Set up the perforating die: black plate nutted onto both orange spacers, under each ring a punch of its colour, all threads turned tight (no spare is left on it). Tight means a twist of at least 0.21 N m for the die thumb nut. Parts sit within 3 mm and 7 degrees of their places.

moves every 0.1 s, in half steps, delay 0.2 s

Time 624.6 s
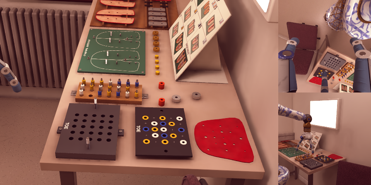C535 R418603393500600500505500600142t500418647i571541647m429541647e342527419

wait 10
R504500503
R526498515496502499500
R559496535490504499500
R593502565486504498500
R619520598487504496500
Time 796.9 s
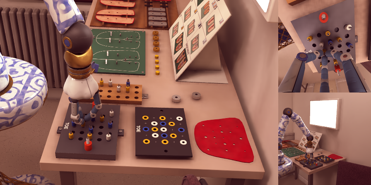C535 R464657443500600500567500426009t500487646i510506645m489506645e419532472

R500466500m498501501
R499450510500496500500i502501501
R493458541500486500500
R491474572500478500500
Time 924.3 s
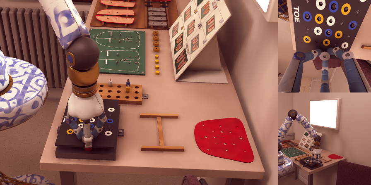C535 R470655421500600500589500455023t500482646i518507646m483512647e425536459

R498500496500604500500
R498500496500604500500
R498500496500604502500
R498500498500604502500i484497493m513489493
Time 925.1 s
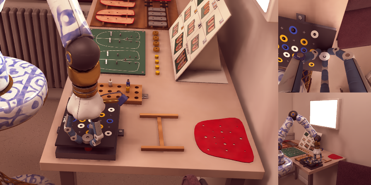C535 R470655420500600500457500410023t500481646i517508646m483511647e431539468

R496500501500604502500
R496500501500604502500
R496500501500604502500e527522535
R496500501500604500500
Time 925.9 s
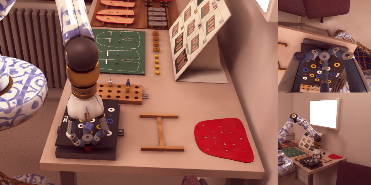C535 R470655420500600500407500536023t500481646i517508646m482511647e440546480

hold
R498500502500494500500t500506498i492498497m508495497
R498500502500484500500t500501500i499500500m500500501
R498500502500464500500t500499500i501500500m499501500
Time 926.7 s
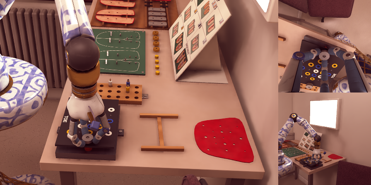C535 R470655420500600500400500508027t500478647i518509647m481511647e439545479

R500500500500384498500t500496500i504503500m496502500
R500500500500384498500t500497500
R500500500500384500500i501502500
R500500500500384500500
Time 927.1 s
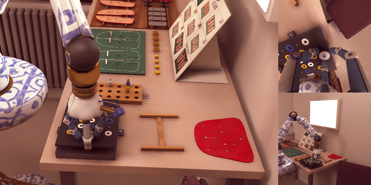C535 R470655420500600500429500430035t500474646i522512646m478513646e434540472

R500500500500384500500
R500500500500386500500
R500500502502386500500i500495500
R501500504502384500500i502491500m501499500
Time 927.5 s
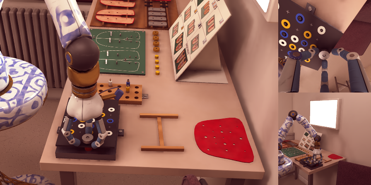C535 R470655420500600499507499400039t500474646i521519647m477514647e430538466

R500500500500384500500i501497500
R500500500500384500500
R500500500502384500500
R500498500502384500500i500501500
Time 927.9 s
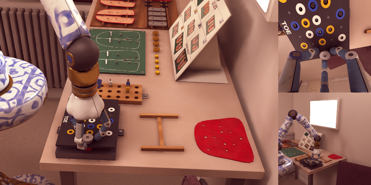C535 R470655420500600499580500440036t500474646i522512646m477513647e426536461

R500498500500386500500
R500500500500384498500
R500500500500384498500
R500500500500384500500
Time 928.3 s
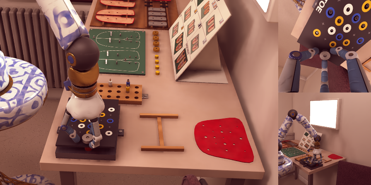C535 R470655420500600500598500521036t500474646i522513646m478513646e423536456

R500500500500384500500
R500500500500384500500
R498498500500384500500
R498498500500386500500
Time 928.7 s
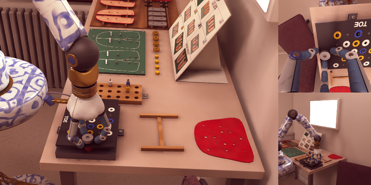C535 R470655420500600500547500588036t500474646i522513646m478513646e420536452

R500500500500384500500e492500487
R500500500500384498500
R500500500500392498500
R500500500500432500500
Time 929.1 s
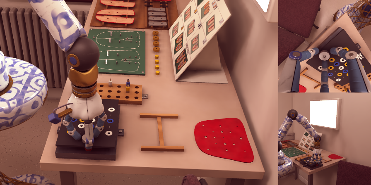C535 R470655420500600500464500593036t500474646i522513646m478513646e418536448

hold
hold
hold
R500500500500504500500t500502500i498499500m502499500
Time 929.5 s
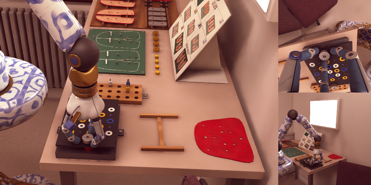C535 R470655420500600500429500571036t500474646i522513646m478513646e417536446

R500500500500510500500t500504500i496498500m504498500
R500500500500520500500m504498500
R500498500500534500500t500504500i496497500m504498500
R500498500500556500500t500504500i496497500m504498500
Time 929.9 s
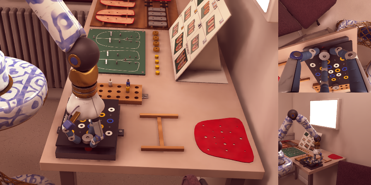C535 R470655420500600500433500575031t500476646i520512647m480512647e417536446

R500500500500576500500i496497500m500499500
R500500498500590500500t500499500i499500499m501499499
R500500498500598500500t500507497i489494494m511492494
R500500500500600500500t500515492i479489487m521485487
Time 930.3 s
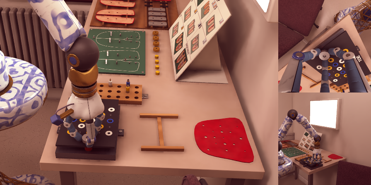C535 R470655420500600500473500596026t500479646i518510647m482512647e418536448

R500500500500600500500t500521489i473485482m528481481
R500498498500600500500m526482482
R500498498500602502500
R500498498500602502500
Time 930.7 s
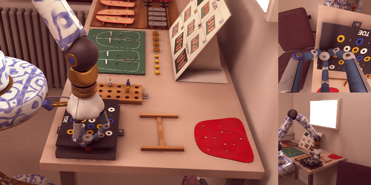C535 R470655421501600500545500589022t500481645i516509646m484512646e420535451

R500498498500600500500
R498498498500600500500
R498498498500600500500
R498498498500600502500
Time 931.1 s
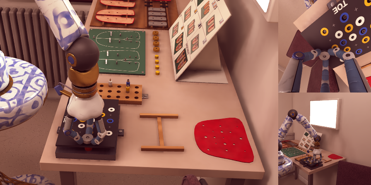C535 R470655421500600500594500534022t500481645i516508646m485512646e422536455

R498498498500600502500
R498498498500602500500
R498498498500602500500e515504524
R498498498500600500500m523481483
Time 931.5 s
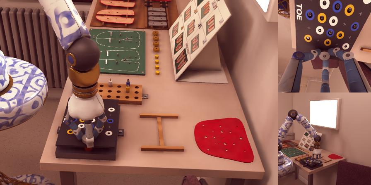C535 R470655420500600500592500461022t500481645i516508646m485512646e425536458

R498498498500598500500
R498498498500586500500
R498498500500572502500
R498498500500556502500
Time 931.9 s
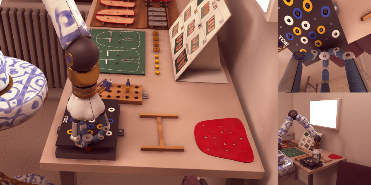C535 R470655420500600500542500409022t500480645i517508646m486512646e428537463

R498498500500544500500
R498498500500538500500i472488483m522480484
R498498500500536500500
R498498500500536500500
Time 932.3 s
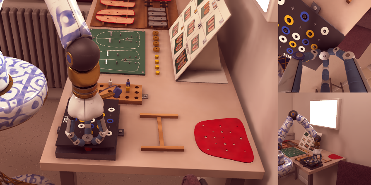C535 R470655420500600500504500400022t500480645i517507646m486512646e430538465

R498498500500538500500
R498500500500538500500
R500498500500536500500i471489482m520478483
R500498500500528500500
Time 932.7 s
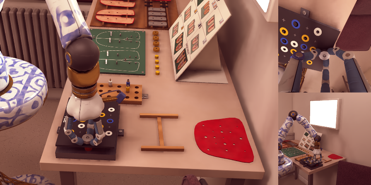C535 R470655420500600500477500403022t500480645i518506646m487513646e431538467

R500498500500518500500i470491482m518477484
R500498500500514500500
R500498500500514500500
R500498500500514500500
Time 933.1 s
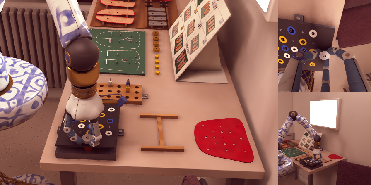C535 R470655420500600500460500408022t500480645i518506646m487513646e431539468

R500498500500514500500t501521489i470491482m518476483
R500498500500514500500
R500500500500514502500
R500500500500514502500
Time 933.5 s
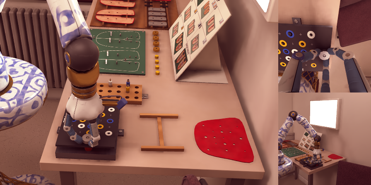C535 R470655420500600500452500413022t500480645i518507646m487513646e432539469

R500498500500514500500t501521489i470492482m517475483
R500498500500514500500
R500500500500514500500
R500500500500514500500t501521489i469493482m517474483
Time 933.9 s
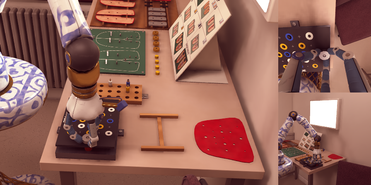C535 R470655420500600500444500417022t500480645i518507646m487513646e432539469

R500498500500514500500t501521489
R500500500500498500500t501521489m516473483
Rt501521489
Rt501521489
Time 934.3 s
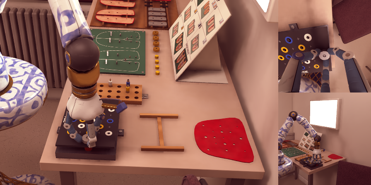C535 R470655420500600500438500422022t500480645i517507646m487512646e433540470

Rt501521489
Rt501521489
Rt501516492i477494488m517481487
Rt500506498i492498497m505493497
Rt500499500i501500500m499500500
Rt500499500i501501500m499500500
Rt500498500i501501500m498500500
Rt500498500i501502500m498500500
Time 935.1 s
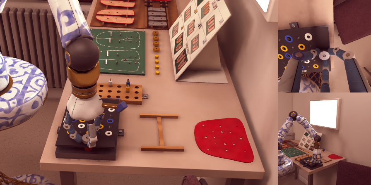C535 R470655420500600500441500420025t500478646i519508646m485513646e433539470

Rt500494500i505505500m492502500
Rt500490500i509508500m487504500
Rt500493500i510509500m485504500
Ri506505500m487504500
R500498500i502502501m491502501
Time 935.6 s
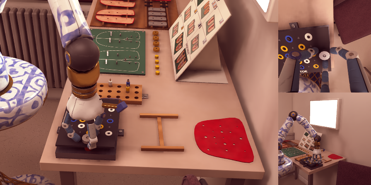C535 R470655420500600500440500420041t500470646i525513646m477515646e433539470

R500490500i499500500m496501500
R498480500t500504499i493496498m508496499
R494462503t500509497i487492495m517492496
R491444505t500499501i500500501m503499501
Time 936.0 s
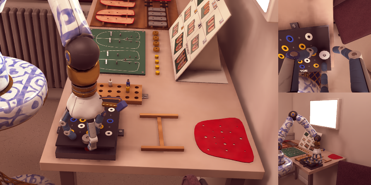C535 R470654420500600500440500420052t500469646i528517646m467518646e432539470

R481430512m499501502
R472422518i507504503
R461420523
R457426526m499501500
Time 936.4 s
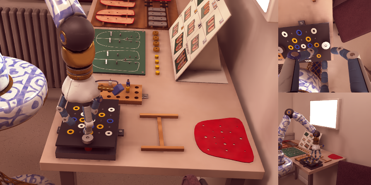C535 R467641422500600500440500420044t500469646i525515646m474515646e423534472

R461442525
R468458520
R483478510
hold
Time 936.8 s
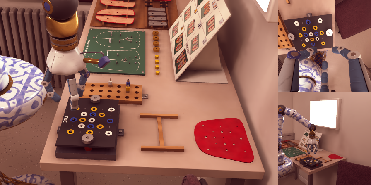C535 R458627427501600500440500420047t500468647i527516647m473516647e401527470

hold
R500500500
hold
hold
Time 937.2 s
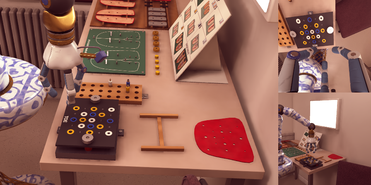C535 R457625428500600500440500420047t500468647i527516647m472516647e396526468

hold
hold
hold
hold
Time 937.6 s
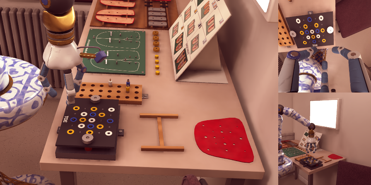C535 R457625428500600500440500420047t500468647i527516647m472516647e396526468

hold
hold
hold
hold
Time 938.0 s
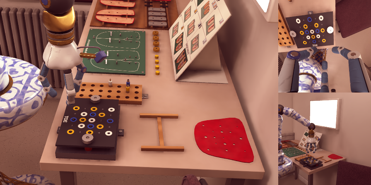C535 R457625428500600500440500420047t500468647i527516647m472516647e396526468

done
